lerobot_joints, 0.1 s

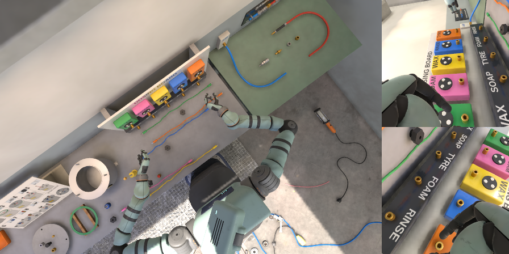R joints 27 70 -32 124 14 -55 14, 546 -308 177, 79 -50 -36, 55 83 4, 13, tips 13 21 104, 13 57 105, 5 37 63. L joints 43 81 -51 131 -3 -32 50, 509 195 208, 84 0 -54, -26 87 -42, 13, tips 13 -21 104, 13 -57 105, 5 -37 62. Torso joints 245. Base. Camera 401 -82 1323, 6 -3 -100, -59 -80 -1
{"right_j1.pos": 27.0, "right_j2.pos": 69.9, "right_j3.pos": -32.3, "right_j4.pos": 124.4, "right_j5.pos": 13.6, "right_j6.pos": -54.8, "right_j7.pos": 14.5, "right_grip.pos": 17, "right_thumb_x.pos": 12.6, "right_thumb_y.pos": 21.0, "right_thumb_z.pos": 104.4, "right_index_x.pos": 12.9, "right_index_y.pos": 57.5, "right_index_z.pos": 105.2, "right_middle_x.pos": 5.2, "right_middle_y.pos": 36.7, "right_middle_z.pos": 62.6, "left_j1.pos": 42.7, "left_j2.pos": 80.6, "left_j3.pos": -50.6, "left_j4.pos": 131.1, "left_j5.pos": -2.6, "left_j6.pos": -31.8, "left_j7.pos": 50.3, "left_grip.pos": 17, "left_thumb_x.pos": 12.7, "left_thumb_y.pos": -20.8, "left_thumb_z.pos": 104.3, "left_index_x.pos": 12.9, "left_index_y.pos": -56.9, "left_index_z.pos": 105.2, "left_middle_x.pos": 5.3, "left_middle_y.pos": -36.6, "left_middle_z.pos": 62.2, "t1.pos": 245.0, "forward.pos": 0.0, "left.pos": 0.0, "turn_left.pos": 0.0}

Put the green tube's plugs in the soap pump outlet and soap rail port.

{"right_j1.pos": 29.2, "right_j2.pos": 64.0, "right_j3.pos": -31.2, "right_j4.pos": 120.1, "right_j5.pos": 22.2, "right_j6.pos": -66.1, "right_j7.pos": 21.4, "right_grip.pos": 17, "right_thumb_x.pos": 13.1, "right_thumb_y.pos": 20.2, "right_thumb_z.pos": 104.4, "right_index_x.pos": 12.8, "right_index_y.pos": 57.5, "right_index_z.pos": 105.2, "right_middle_x.pos": 5.1, "right_middle_y.pos": 36.7, "right_middle_z.pos": 62.6, "left_j1.pos": 44.9, "left_j2.pos": 65.9, "left_j3.pos": -55.2, "left_j4.pos": 128.2, "left_j5.pos": 4.5, "left_j6.pos": -57.2, "left_j7.pos": 52.0, "left_grip.pos": 16, "left_thumb_x.pos": 12.8, "left_thumb_y.pos": -20.8, "left_thumb_z.pos": 104.3, "left_index_x.pos": 12.8, "left_index_y.pos": -56.7, "left_index_z.pos": 105.6, "left_middle_x.pos": 5.3, "left_middle_y.pos": -36.6, "left_middle_z.pos": 62.3, "t1.pos": 245.0, "forward.pos": 0.0, "left.pos": 0.0, "turn_left.pos": 0.0}
